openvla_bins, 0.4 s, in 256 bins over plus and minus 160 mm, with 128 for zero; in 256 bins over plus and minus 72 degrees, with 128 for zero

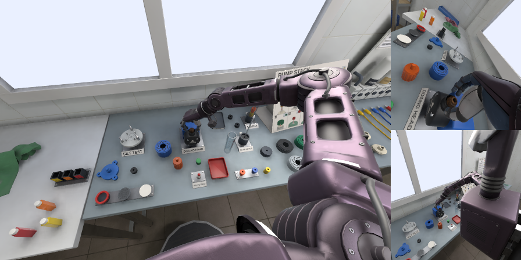R -17 -4 638, 0 62 79, -98 -17 13, 32, tips 12 17 104, 19 62 105, 5 62 105, -8 34 56, -18 33 50. Base. Head -18 52. Camera 618, 0 -61 -79

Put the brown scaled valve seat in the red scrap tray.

128 128 128 128 128 128 68 128 133 128 128 125 128 128 123 128 128 128 128 128 128 128 128 128 128 128 128
